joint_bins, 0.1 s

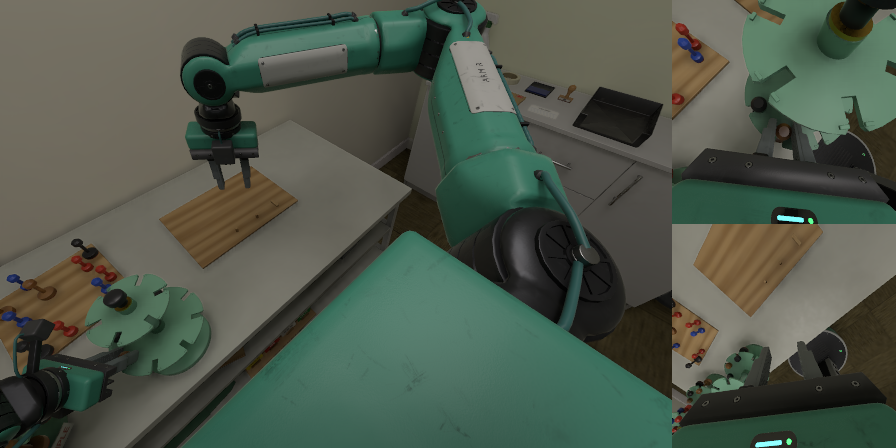R joints 106 50 -101 113 98 -81 96, 545 -208 306, 7 8 -99, -55 -83 -11, 39. L joints 93 51 -123 127 -132 34 -141, 487 131 122, 32 -47 -82, -83 -56 0, 22. Torso joints 696. Base. Camera 109 -55 681, 44 -45 -78, -71 -70 0

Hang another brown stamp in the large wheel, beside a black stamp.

128 128 128 128 128 128 128 90 128 129 127 128 128 125 125 86 128 128 128 128
